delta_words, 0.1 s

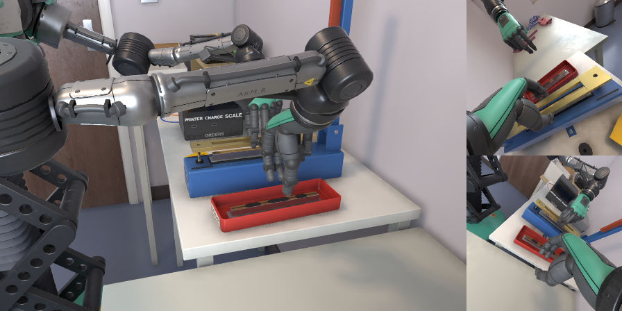R 72 269 491, 0 100 0, -24 0 97, 30, tips 15 24 124, 24 70 125, 6 69 125, -10 40 66, -21 40 59. L 42 297 735, -1 100 -3, -26 2 96, 34, tips 16 -23 124, 24 -72 126, 7 -72 125, -11 -43 56, -22 -42 51. Base. Camera 406, -1 42 91, 100 1 0

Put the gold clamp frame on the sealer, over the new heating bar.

R right 0t500499500i500501500m500499500r500500500l501500499 L down 6 away 1 tipaway 0 close 15t504469489i497519495m499513496r500500500l500500500 B500500500
